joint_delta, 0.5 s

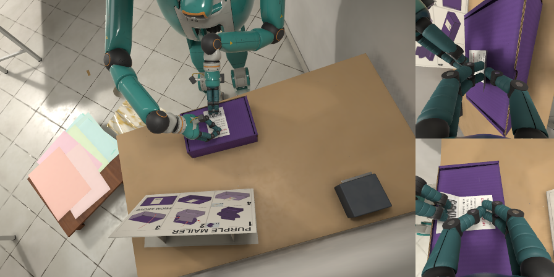R joints 64 27 -41 64 91 -76 26, 532 7 118, -11 66 -75, 99 16 0, 0, tips 0 -6 145, 12 3 146, -12 3 146. L joints 28 7 -42 118 -16 -90 53, 452 2 114, 75 -10 -65, -66 -12 -74, 0, tips 0 7 145, 12 -7 146, -12 -6 146. Torso joints 483. Base. Camera 877 138 1022, -32 -16 -93, 2 98 -18

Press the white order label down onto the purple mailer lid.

R496481494473492512478500t500502499i500498499m500499499 L501499503500503497498500t500498499i500502499m500503499 B500500500
